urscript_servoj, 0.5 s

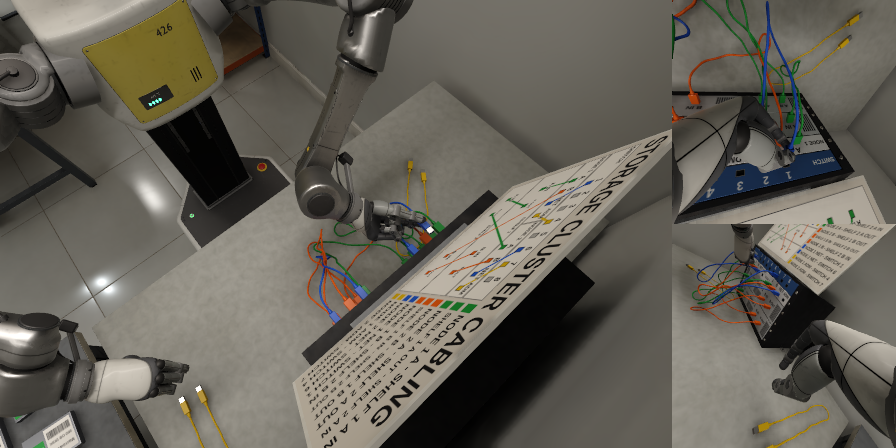R joints 70 89 -82 111 121 -23 -30, 621 -348 192, 13 22 -97, 66 71 25, 8, tips 16 34 134, 17 68 135, 7 47 80, -11 43 71. L joints 110 37 -126 109 59 -78 -32, 720 211 257, 73 68 0, -3 3 100, 0, tips 17 -39 135, 17 -62 137, 7 -49 67, -12 -47 59. Torso joints 696. Base. Camera 829 -98 941, -29 24 -93, 65 76 -1
servoj([1.2173, 1.5527, -1.4265, 1.9435, 2.1119, -0.4001, -0.5253]) # right
rq_move(236) # right
set_thumb([0.016, 0.034, 0.134]) # right
set_index([0.017, 0.068, 0.135]) # right
set_middle([0.007, 0.047, 0.080]) # right
set_ring([-0.011, 0.043, 0.071]) # right
servoj([1.9132, 0.6397, -2.2003, 1.9013, 1.0229, -1.3625, -0.5587]) # left
rq_move(255) # left
set_thumb([0.017, -0.039, 0.135]) # left
set_index([0.017, -0.062, 0.137]) # left
set_middle([0.007, -0.049, 0.067]) # left
set_ring([-0.012, -0.047, 0.059]) # left
set_torso([0.696])
set_base([0.000, 0.000, 0.0000])

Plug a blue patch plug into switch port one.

rq_move(235) # right
set_index([0.017, 0.069, 0.136]) # right
set_middle([0.007, 0.048, 0.080]) # right
set_ring([-0.011, 0.044, 0.070]) # right
set_thumb([0.020, -0.058, 0.129]) # left
set_index([0.020, -0.042, 0.129]) # left
